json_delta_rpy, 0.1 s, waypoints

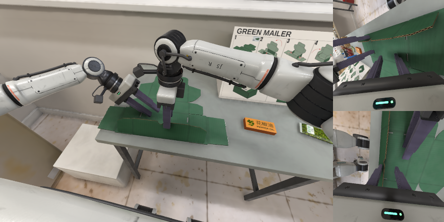R 437 72 62, -6 0 -100, 100 4 -6, 46. L 486 148 34, 4 -71 -70, -3 70 -71, 44. Base. Head 12 50. Camera 145 16 463, 63 14 -76, 21 -98 0

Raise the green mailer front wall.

{"right": {"position": {"x": 17.2, "y": 0.8, "z": -19.3}, "rotation": {"roll": -0.3, "pitch": 4.2, "yaw": -0.1}}, "left": {"position": {"x": -4.2, "y": 0.3, "z": -6.0}, "rotation": {"roll": 0.8, "pitch": 1.0, "yaw": -0.7}, "grip": 0.35}, "head": {"pan": 0.2, "tilt": -0.1}}
